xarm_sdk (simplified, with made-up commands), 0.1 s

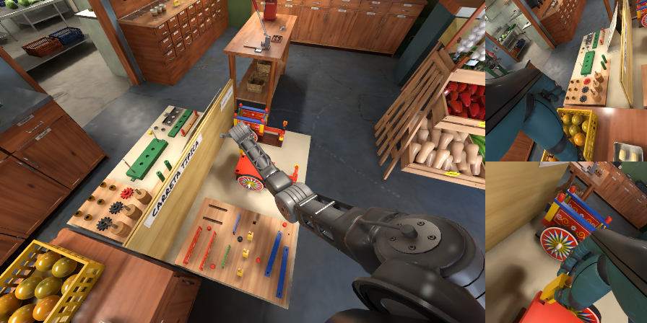R 639 -516 1071, 0 1 -100, 51 -86 -1, 15, tips 15 30 124, 23 60 125, 6 60 125, -10 42 56. L 420 401 1542, 0 0 -100, -88 47 0, 96, tips 15 12 123, 21 -106 124, 4 -106 125, -13 -107 122. Base. Head -48 55. Camera 209 -54 1804, 39 -43 -81, -74 -67 0
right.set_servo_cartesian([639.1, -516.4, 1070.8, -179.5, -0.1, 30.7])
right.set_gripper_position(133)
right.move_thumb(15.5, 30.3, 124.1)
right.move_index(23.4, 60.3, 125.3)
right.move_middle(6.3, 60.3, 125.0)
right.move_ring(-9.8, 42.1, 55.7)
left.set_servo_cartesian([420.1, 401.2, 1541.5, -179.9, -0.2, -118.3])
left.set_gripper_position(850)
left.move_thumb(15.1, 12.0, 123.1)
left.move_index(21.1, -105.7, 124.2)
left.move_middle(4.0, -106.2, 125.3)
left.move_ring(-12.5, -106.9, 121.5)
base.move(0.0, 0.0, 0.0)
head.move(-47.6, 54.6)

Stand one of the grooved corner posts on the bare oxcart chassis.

right.set_servo_cartesian([638.5, -524.5, 1053.5, -180.0, -0.3, 25.2])
right.set_gripper_position(4)
right.move_thumb(18.4, 59.1, 112.4)
right.move_index(20.9, 45.1, 119.6)
right.move_middle(5.4, 46.2, 118.3)
right.move_ring(-9.8, 42.2, 55.6)
left.set_servo_cartesian([419.8, 401.3, 1541.4, -179.9, -0.2, -118.3])
base.move(0.1, 0.0, 0.0)
